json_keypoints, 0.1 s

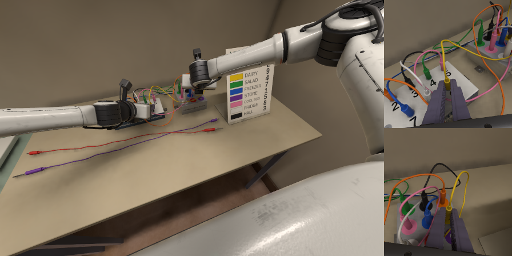R 661 -243 942, 69 -27 -67, -37 -93 -2, 11. L 644 -1 912, 71 -40 -58, -49 -87 0, 12. Base. Camera 137 -25 1305, 62 -22 -76, -34 -94 0
{"right": {"points": [578.1, -211.4, 1022.5, 666.7, -228.7, 941.9, 654.9, -257.9, 941.4]}, "left": {"points": [558.2, 47.0, 981.0, 635.8, -15.0, 911.7, 651.3, 12.6, 911.7]}, "base": [0.0, 0.0, 0.000]}

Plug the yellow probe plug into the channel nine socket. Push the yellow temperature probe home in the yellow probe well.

{"right": {"points": [582.2, -214.2, 1013.5, 664.6, -235.1, 928.2, 657.2, -253.7, 928.0]}, "left": {"points": [560.4, 46.3, 976.4, 638.0, -9.6, 903.2, 647.8, 7.8, 903.0]}, "base": [0.1, 0.1, 0.000]}
